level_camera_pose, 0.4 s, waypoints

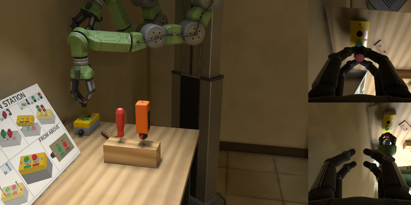R -335 174 1529, -49 77 -41, 84 29 -45, 18, tips 18 -17 147, 18 17 146, -18 17 147, -18 -17 147. L -297 431 1357, 1 100 0, 98 -1 -19, 0, tips 20 5 146, 18 -9 146, -18 -7 146, -18 7 146. Base. Camera 579, 0 31 95, 100 0 0
R416544632451577459584529455018t500500500i500500500m500500500r500500500 L426608589501600500598499481000t500500500i500500500m500500500r500500500 B500500500

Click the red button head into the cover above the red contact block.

L425608590500600501598500479000t499491496i500512495m500513494r500489495
